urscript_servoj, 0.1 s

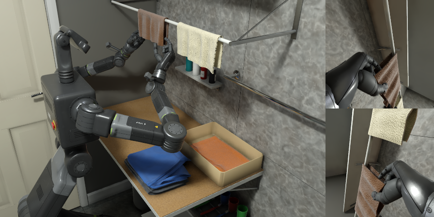R joints 74 36 -69 118 117 52 28, 445 -25 1397, 9 77 64, 74 -48 47, 25, tips 15 19 125, 15 74 125, 6 43 75, -10 40 66, -22 39 60. L joints 49 62 -35 112 62 29 100, 443 217 1386, -4 -86 50, -76 -30 -58, 24, tips 15 -19 124, 15 -74 125, 6 -43 74, -10 -40 66, -22 -39 60. Torso joints 330. Base. Camera -264 -1283 1806, 44 77 -46, 87 -50 -1
servoj([1.2865, 0.6277, -1.2022, 2.0598, 2.0368, 0.9036, 0.4806]) # right
rq_move(190) # right
set_thumb([0.015, 0.019, 0.125]) # right
set_index([0.015, 0.074, 0.125]) # right
set_middle([0.006, 0.043, 0.075]) # right
set_ring([-0.010, 0.040, 0.066]) # right
set_little([-0.022, 0.039, 0.060]) # right
servoj([0.8537, 1.0902, -0.6152, 1.9550, 1.0771, 0.5051, 1.7423]) # left
rq_move(190) # left
set_thumb([0.015, -0.019, 0.124]) # left
set_index([0.015, -0.074, 0.125]) # left
set_middle([0.006, -0.043, 0.074]) # left
set_ring([-0.010, -0.040, 0.066]) # left
set_little([-0.022, -0.039, 0.060]) # left
set_torso([0.330])
set_base([0.000, 0.000, 0.0000])

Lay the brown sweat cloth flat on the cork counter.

servoj([1.2875, 0.6085, -1.2051, 2.0588, 2.0438, 0.9108, 0.4600]) # right
set_index([0.014, 0.074, 0.125]) # right
set_little([-0.021, 0.039, 0.060]) # right
servoj([0.8494, 1.0716, -0.6079, 1.9663, 1.0882, 0.4874, 1.7139]) # left
rq_move(191) # left
set_thumb([0.015, -0.020, 0.124]) # left
set_ring([-0.010, -0.040, 0.067]) # left
set_little([-0.021, -0.039, 0.060]) # left
set_base([0.000, 0.000, -0.0001])
